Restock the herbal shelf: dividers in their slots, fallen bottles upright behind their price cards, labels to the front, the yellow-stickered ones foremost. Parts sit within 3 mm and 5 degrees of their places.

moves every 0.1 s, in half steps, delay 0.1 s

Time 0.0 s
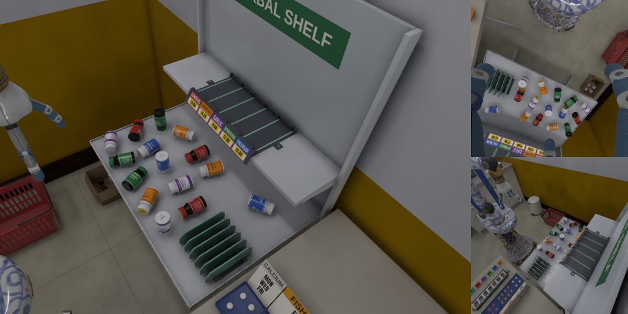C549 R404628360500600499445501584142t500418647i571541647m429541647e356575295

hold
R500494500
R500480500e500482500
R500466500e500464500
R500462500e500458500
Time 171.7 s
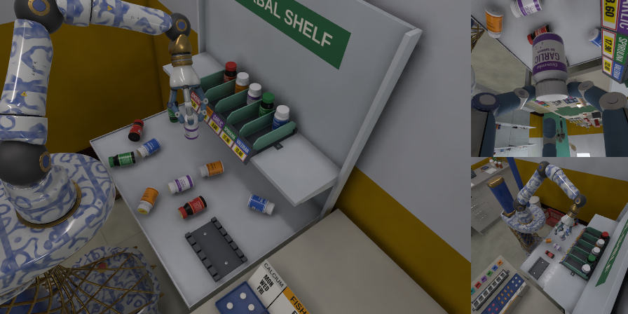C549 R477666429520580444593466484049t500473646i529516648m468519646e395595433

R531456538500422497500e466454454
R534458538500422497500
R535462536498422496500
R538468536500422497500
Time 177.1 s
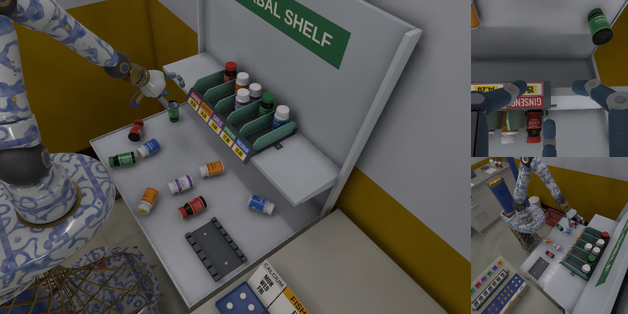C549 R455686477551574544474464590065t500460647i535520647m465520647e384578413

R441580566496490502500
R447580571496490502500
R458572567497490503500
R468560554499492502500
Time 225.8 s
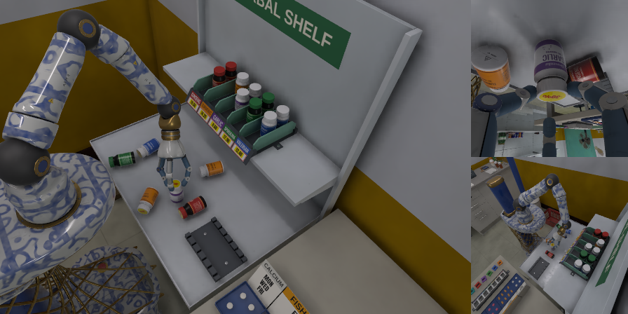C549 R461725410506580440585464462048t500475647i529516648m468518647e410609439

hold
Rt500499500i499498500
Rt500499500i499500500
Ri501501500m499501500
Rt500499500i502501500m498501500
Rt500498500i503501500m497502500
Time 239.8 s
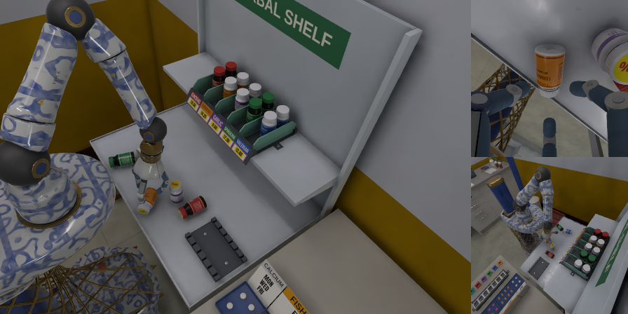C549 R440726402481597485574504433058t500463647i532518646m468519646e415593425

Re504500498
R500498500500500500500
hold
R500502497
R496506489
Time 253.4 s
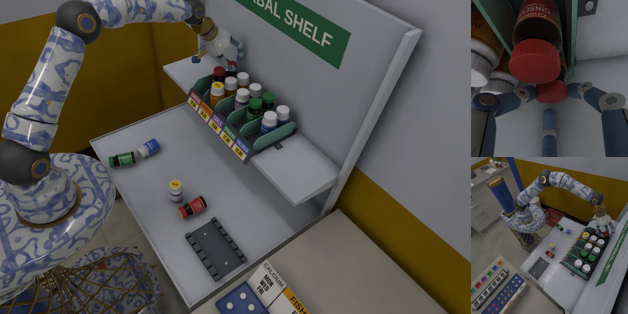C549 R508666499552582525498472596037t500474646i527516647m482510646e416598429

R505500491508502506500
R501502496
R500504500
R500504500
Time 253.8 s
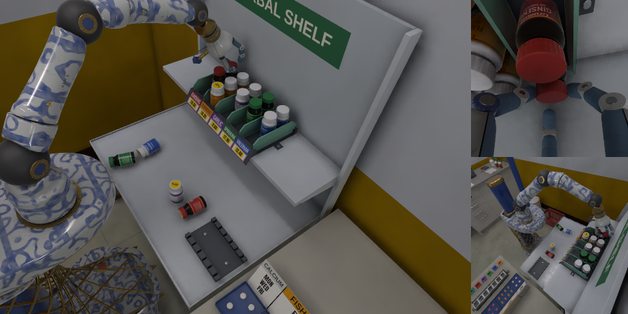C549 R508666498549583529501467594037t500474646i527516648m482510646e418597427

hold
hold
hold
R500500500t500495500i504502500
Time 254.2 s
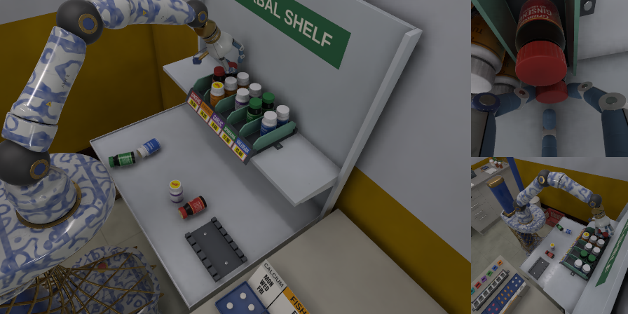C549 R508667498549583529501467594037t500474646i527516648m482510646e418597427

Rt500496499i503502500
Ri503502500
Rt500494500i503502500
Rt500493501
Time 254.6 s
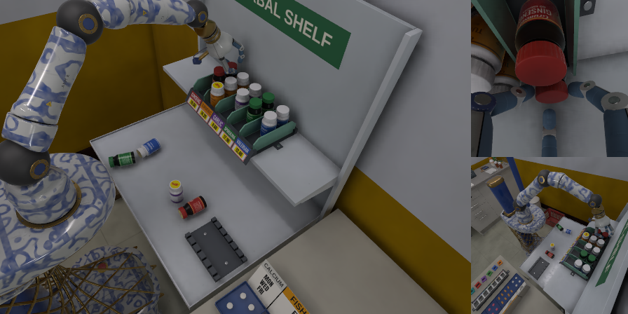C549 R508667498549583529501467594041t500470645i530518648m482510646e418597427

Ri502501499
Rt500497501
hold
hold
R493490496i499499500m486508500
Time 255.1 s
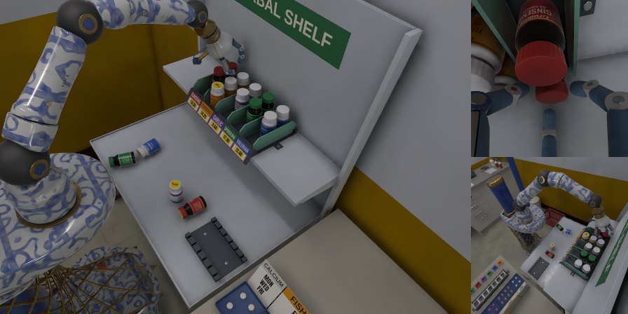C549 R508667498549583529501467594048t500463646i533519647m482510646e418597427

R486478491500502500500
R475470480499510502500
R463470467495522503500
R449472448492538506500
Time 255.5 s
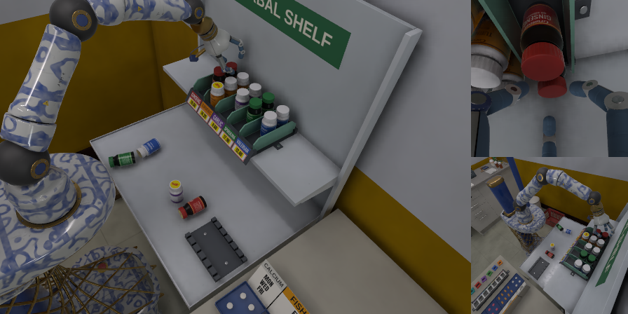C549 R505663496549583527504467594057t500463647i532518647m470517646e415594426

R441478433490550510500
R441486423488558511500
R447496420488562511500
R453508418490564515500e467504512
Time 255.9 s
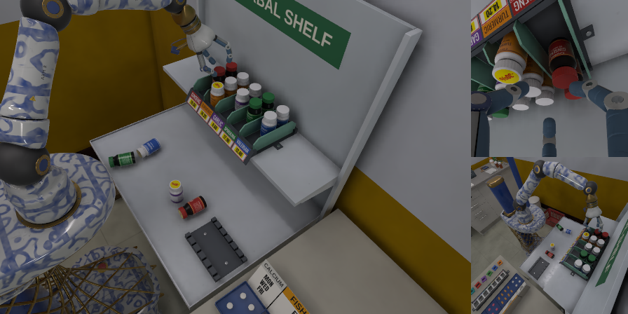C549 R493658481549587505538474589058t500463647i532518647m468518646e402589425

R460518416492566516500e483510512
R468532417495566516500e498510512
R476542416496566517500
R482552415499566517500
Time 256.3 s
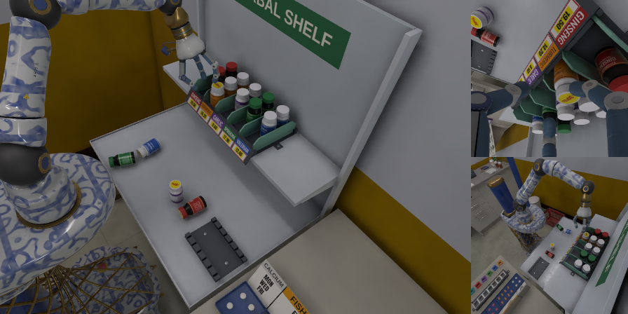C549 R483662463536591480578483561058t500463647i532518647m468518646e398589427

R489558416502566517500
R492562416503566518500
R493564420504564517500
R495566421507564514500
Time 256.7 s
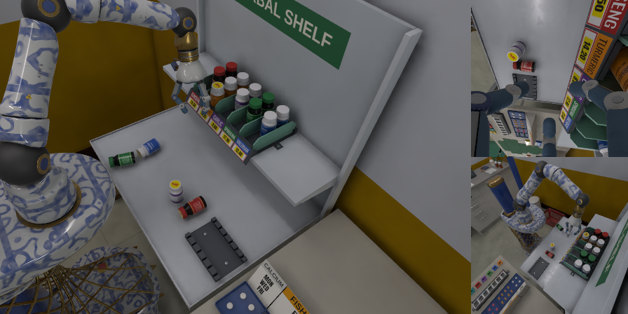C549 R479674444510595469599494515058t500463647i532518647m468518646e403591428

R496566422508564512500e541516500
R497566422510564510500e545516498
R495568424512564510500e550514492
R497570425514564509500
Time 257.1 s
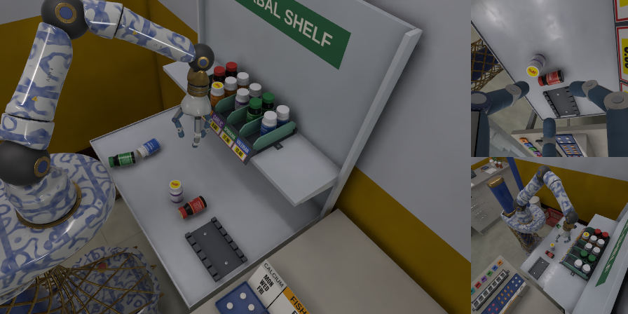C549 R477689426487596476594504466058t500463647i532518647m468518646e412594428

R500570428512564507500
R500570430513564506500
R500572430513566503500
R500574433513566503500
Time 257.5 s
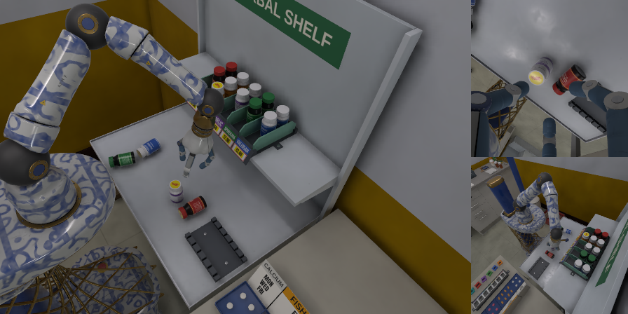C549 R476706411475597496565514426058t500463647i532518647m468518646e426598424

R504572439513562500500
R506566445511556499500e561530470
R504556454510548498500e551528472
R503540468507536498500e536520475
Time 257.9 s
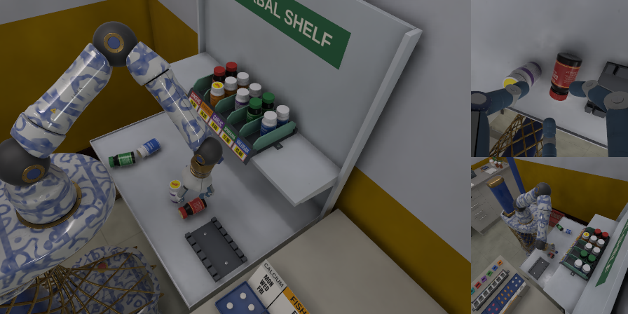C549 R476722398477596517524523406058t500463647i532518647m468518646e440604417

R502522481504520498500
R499508492501508498500
R500502497
R500500500500500500500
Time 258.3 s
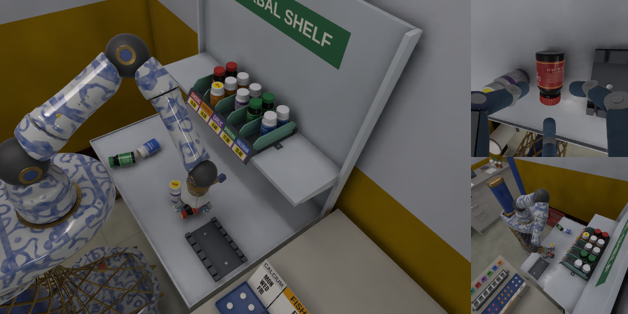C549 R476728393482595525506526404058t500463647i532518647m468518646e446607413

hold
R499500502
R493504496
R482510490
R469522485
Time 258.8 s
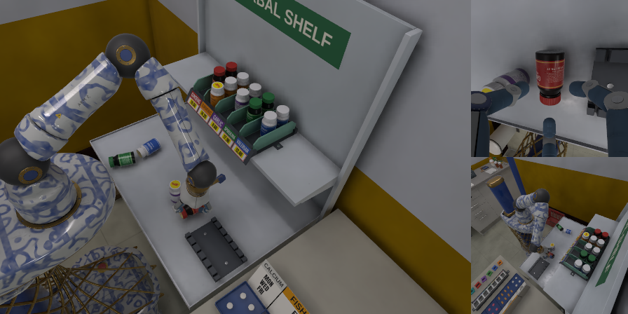C549 R476728393482595525506526404058t500463647i532518647m468518646e446608412

R458532481
R463538488
R474542497
R485536503
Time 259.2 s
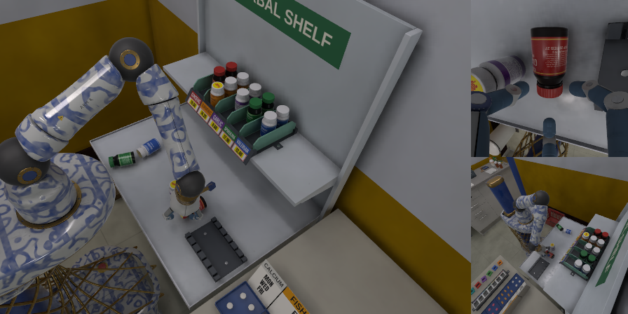C549 R468735390482595525506526404058t500463647i532518647m468518646e448609411

R492524504
R496512502
hold
hold
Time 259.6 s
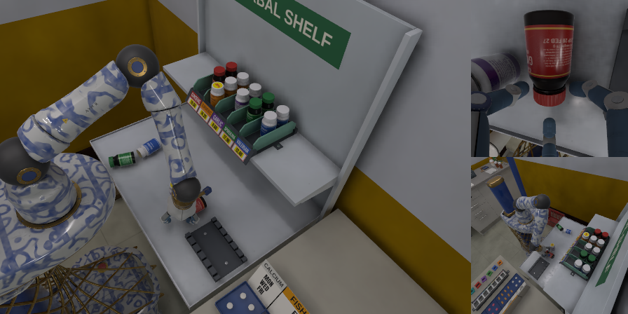C549 R466741390482595525506526404058t500463647i532518647m468518646e451613411

hold
Rt500503500i498499500
hold
Rt500503500
Rt500503500i498499500
Rt500503500i498499500
Rt500503500i498499500
Rt500504500i498499500
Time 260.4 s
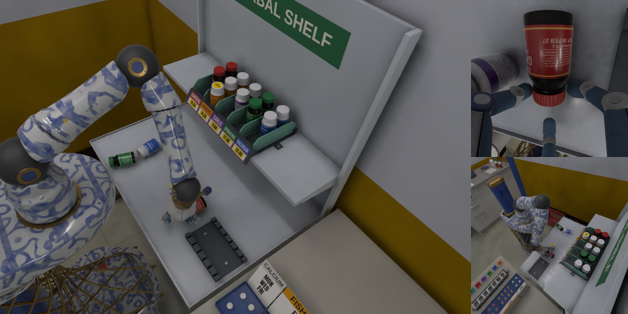C549 R466741390482595525507526404052t500468647i529517647m468518646e450613411

Rt500504500i498499500
Rt500504500i498499500
Rt500504500
Rt500504500i498498501
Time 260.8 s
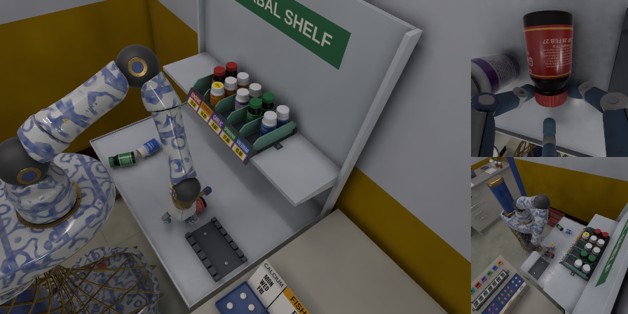C549 R466741390482595525507526404049t500472647i528516647m468518646e450613411

Rt500504500
Rt500504499i498497500
Ri497495499
R500498500t500503498
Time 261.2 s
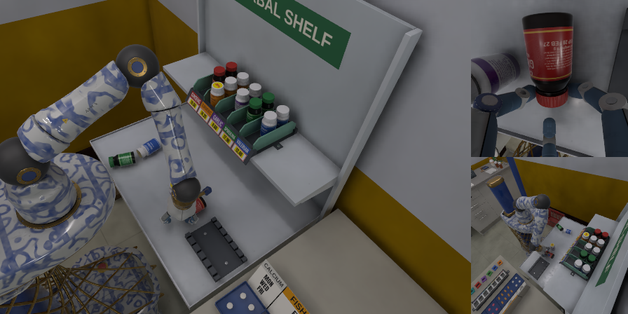C549 R466741390482595525507526404048t500474647i528517648m468518646e450613411

R499486502e492492506
R497468500e482478506
R494438495496500499500e461452507
R492416488488498498500e440436513
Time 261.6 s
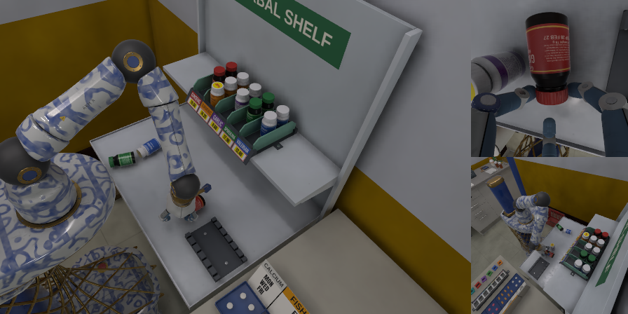C549 R465735390482595524506526404048t500474646i528516648m468518646e449611412

R487414484476494507500
R485422480463492516500
R486440479449490528500
R486454479437490539500e462570590
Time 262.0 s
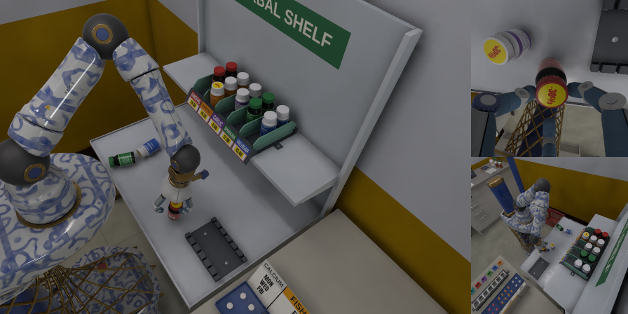C549 R462718386474597503510506401048t500474646i528516648m468518646e434600418

R490466481433494544500e483600584
R493476484437496542500e501606562
R499488489451498532500
R506500499465500523500
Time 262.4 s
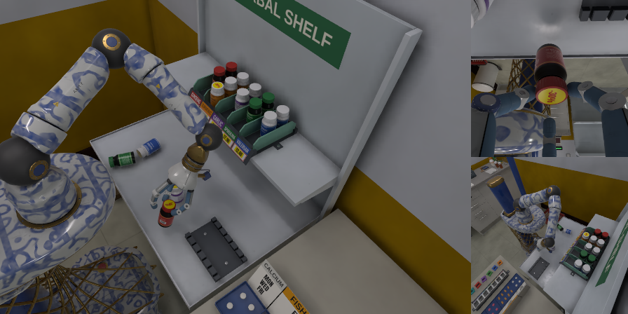C549 R460710381448576461518466408048t500474646i528516648m468518646e430617435

R514508509481502513500
R518510512
R511506506499500502500
hold
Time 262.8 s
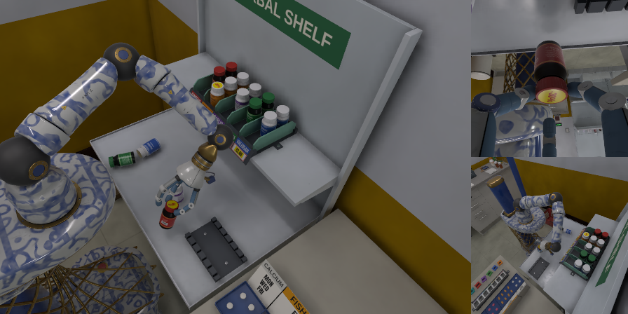C549 R462711382442567453521456412048t500474646i528516648m468518646e433628437

hold
hold
R500504500506500492500
R498512499513500485500
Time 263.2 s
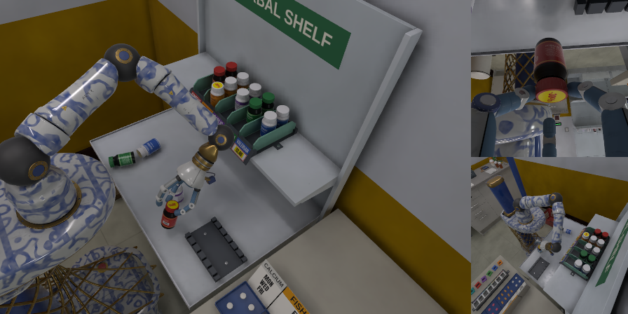C549 R462712382442567453521457412048t500474646i528516648m468518646e433629437

R494522498520500475500
R494532498525502466500
R495536496523502469500
R497536497515500481500
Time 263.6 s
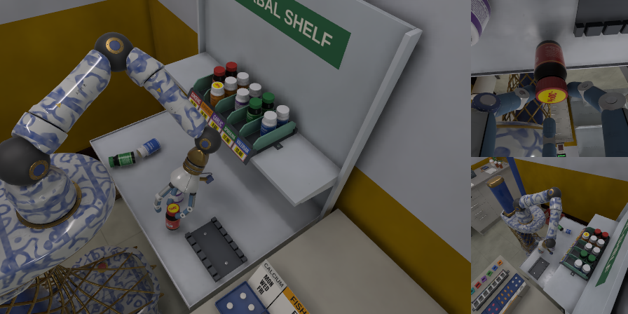C549 R462718382457584465512467406048t500474646i528516648m468518646e430620436

R500528500508500491500
R500518500
R500510500
hold
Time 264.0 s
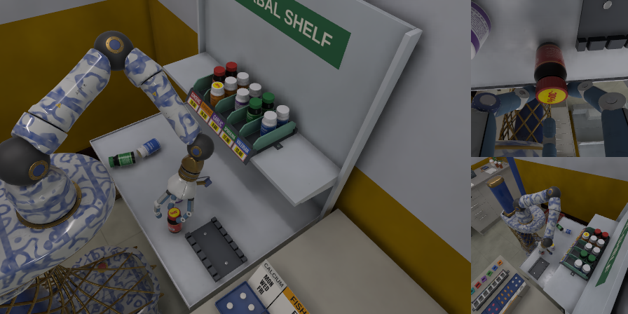C549 R462724382463588470510471405048t500474646i528516648m468518646e430619435

hold
Rt500499500i496498499
Rt500499500i499499500
Ri501500500
Ri502500500m499501500
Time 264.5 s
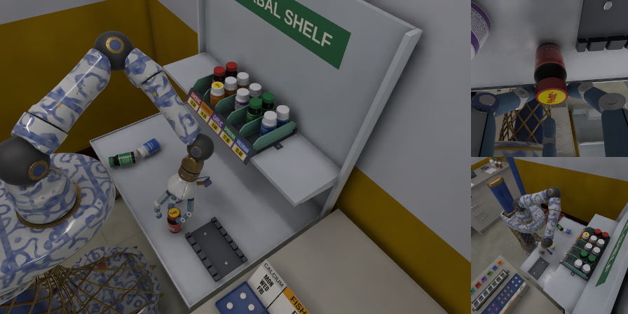C549 R462724382463588470510471405048t500473646i528517648m468518646e431619435

Rt500499500i503501500m498501500
Rt500498500i503501500m497502500
Rt500493500i505503499m495503500
Rt500492500i503502499m497502500
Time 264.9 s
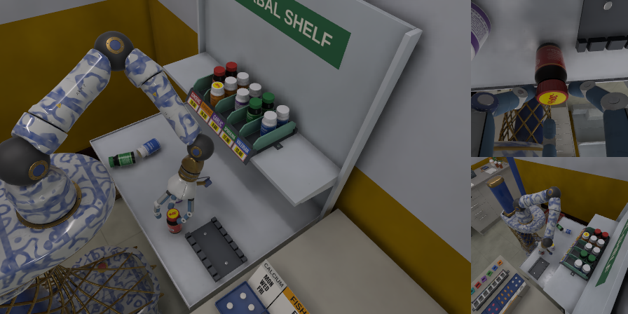C549 R462724382463588470510471405054t500471646i531518648m466520646e431619435

Ri501500499m499500500
R500498500t500497500m502499500
R502488501m503498500
R505478504500498500500m504498500e489492504
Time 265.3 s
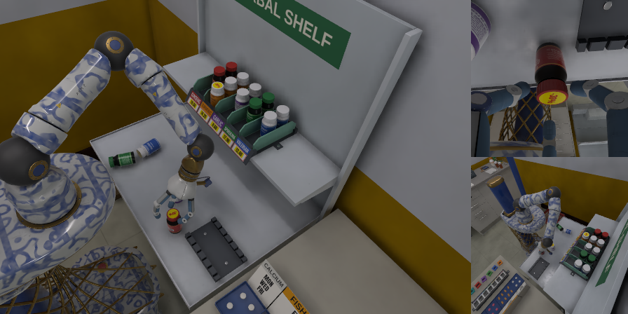C549 R462724382463588470510471405061t500464646i533519647m464520646e431619435

R506474508499490502500
R507474511496478505500
R501478511494460508500
R494486513491444511500
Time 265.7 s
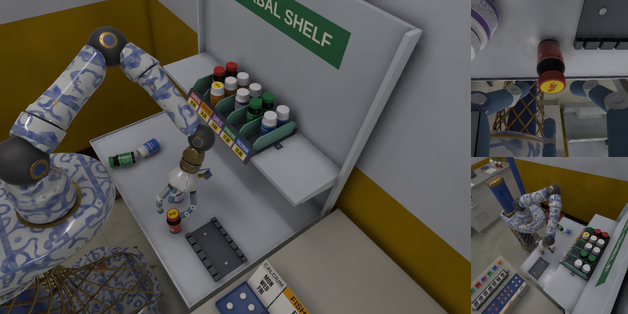C549 R463718384465586464523470407059t500463646i533519647m467519646e427617436

R493490515487434513500
R492494516486430511500
R490496515484428510500
R489496517482428506500e405512531
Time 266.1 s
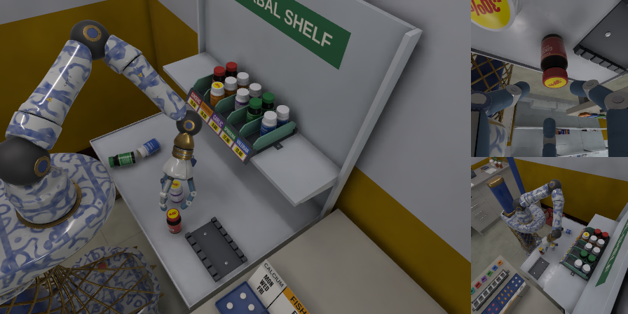C549 R462716386482579442567467434059t500463646i533519647m468519646e414616442

R488496518482428503500
R486496517480430502500
R487498513483436499500
R488500511487448497500
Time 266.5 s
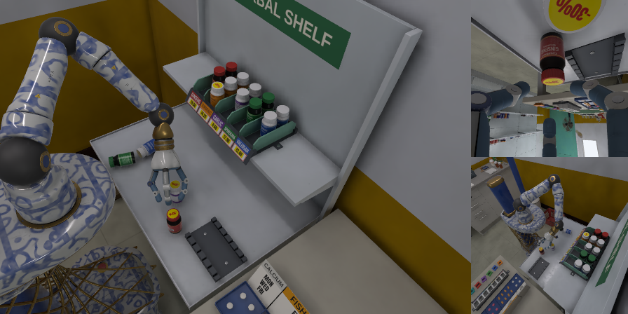C549 R461715390515570430592463484059t500463646i533519647m468519646e393618448

R492500506491464498500
R496498505494480498500
R499500502497490500500
hold
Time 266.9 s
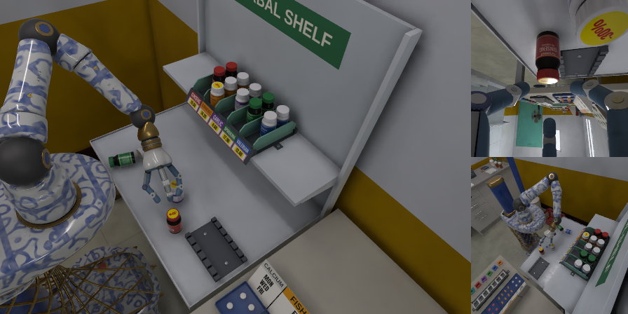C549 R460714392533565432592462509059t500463646i533519647m468519646e379620448

hold
hold
R502502494500502497500
R507508485500504497500
R512516473500506500500
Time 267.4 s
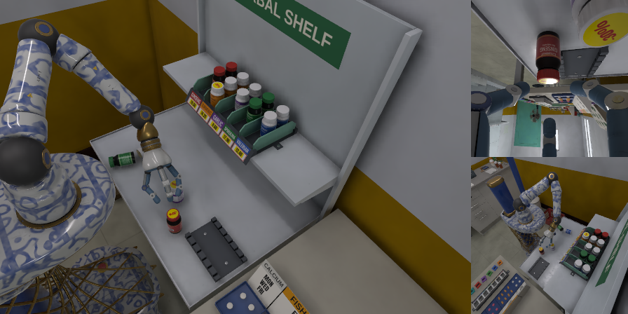C549 R460715391534565432592462509059t500463646i533519647m468519646e379621448

R516522464500506500500
R516526464500506500500
R515528469
R511524478
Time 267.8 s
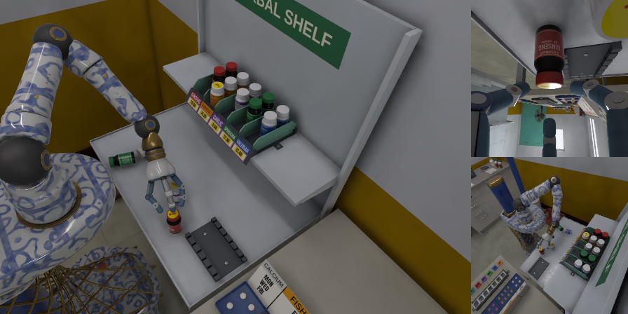C549 R463719384531565430592461505059t500463646i533519647m468519646e387625450

R506516487
hold
R500502500
hold
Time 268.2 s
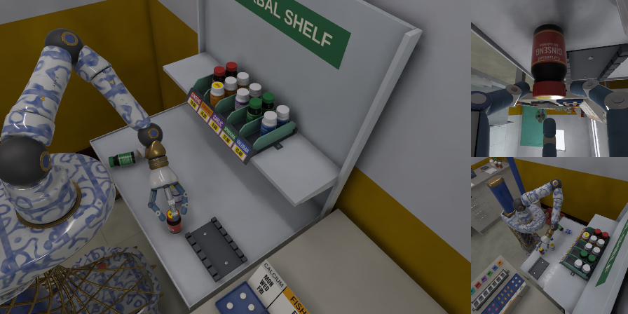C549 R464723381530565430592462504059t500463646i533519647m468519646e391628451

hold
Rt500504501i496498500
hold
Rt500505500
Rt500506500i496498500
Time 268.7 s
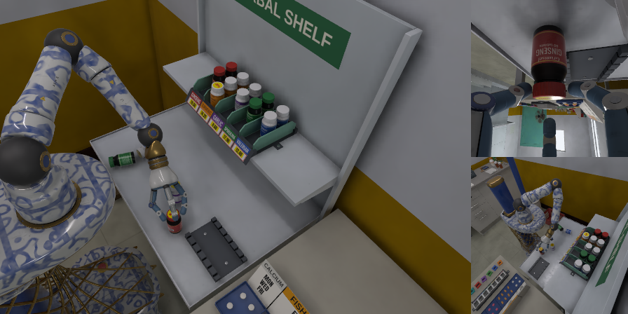C549 R464723381530565430592462504054t500467647i530517647m468519646e391628451

Rt500506499i496498500
Rt500504500i496498500
Rt500505499i496497499
Rt500506499i496496499
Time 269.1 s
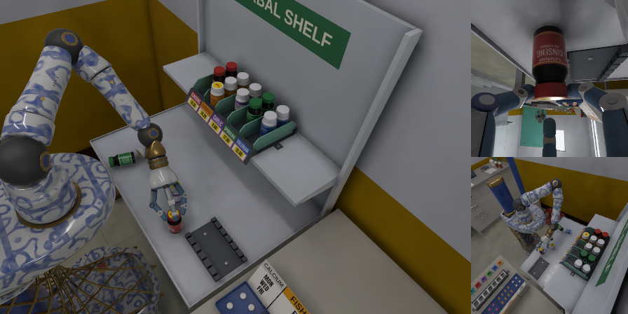C549 R464723381530565430592462504049t500472647i527516647m468519646e391628451

Rt500507498
Rt500507498i496495498
Ri496494498
Ri496493498
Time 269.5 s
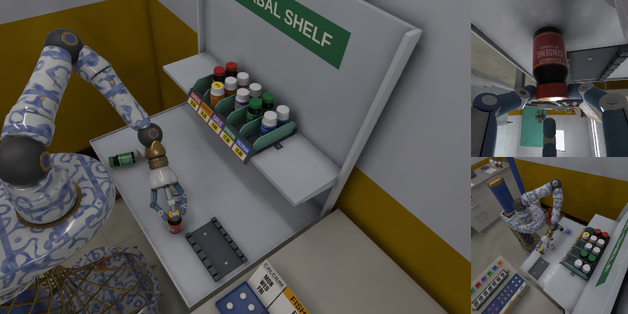C549 R464723381530565430592462504048t500474647i527517647m468519646e391628451

R500496500
R500486500
R500470503
R501450514500492500500
